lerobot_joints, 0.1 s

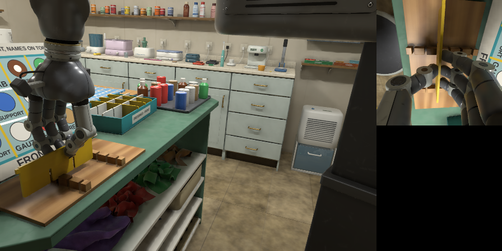R joints -45 47 1 121 -24 9 42, 385 321 883, 9 4 -100, 92 39 9, 0, tips 0 -12 175, 30 10 178, 0 10 178, -30 9 178. Torso joints 912. Base. Camera -130 513 1109, 64 -69 -33, -72 -69 5
{"j1.pos": -45.0, "j2.pos": 46.7, "j3.pos": 1.1, "j4.pos": 120.9, "j5.pos": -23.9, "j6.pos": 9.1, "j7.pos": 41.5, "grip.pos": 0, "thumb_x.pos": 0.0, "thumb_y.pos": -11.8, "thumb_z.pos": 175.3, "index_x.pos": 30.3, "index_y.pos": 9.5, "index_z.pos": 177.9, "middle_x.pos": 0.0, "middle_y.pos": 9.6, "middle_z.pos": 177.5, "ring_x.pos": -30.3, "ring_y.pos": 9.4, "ring_z.pos": 177.9, "t1.pos": 911.9, "forward.pos": 0.0, "left.pos": 0.0, "turn_left.pos": 0.0}

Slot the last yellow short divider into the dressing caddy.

{"j1.pos": -41.1, "j2.pos": 42.8, "j3.pos": 3.4, "j4.pos": 122.0, "j5.pos": -25.3, "j6.pos": 12.8, "j7.pos": 37.9, "grip.pos": 0, "thumb_x.pos": 0.0, "thumb_y.pos": 15.3, "thumb_z.pos": 159.9, "index_x.pos": 30.3, "index_y.pos": -5.6, "index_z.pos": 171.2, "middle_x.pos": 0.0, "middle_y.pos": -4.3, "middle_z.pos": 171.8, "ring_x.pos": -30.3, "ring_y.pos": -5.2, "ring_z.pos": 171.3, "t1.pos": 911.9, "forward.pos": 0.0, "left.pos": 0.0, "turn_left.pos": 0.0}
